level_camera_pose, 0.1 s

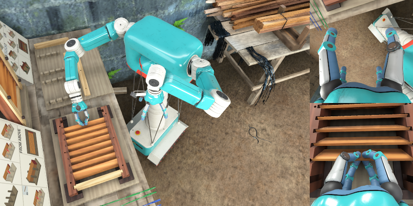R -325 1195 707, 27 72 -64, -83 51 23, 8, tips 0 -11 123, 12 0 122, 0 11 123, -11 0 124. L 46 910 630, 0 100 0, -79 0 61, 126, tips 0 73 123, 73 0 123, 0 -73 123, -73 0 123. Base. Camera 1253, 5 81 58, 100 -6 0
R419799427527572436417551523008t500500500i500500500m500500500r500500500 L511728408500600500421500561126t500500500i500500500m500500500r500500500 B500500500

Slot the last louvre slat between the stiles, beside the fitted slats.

R419799427527572436417551523013t500497500i503500500m500503500r497500500
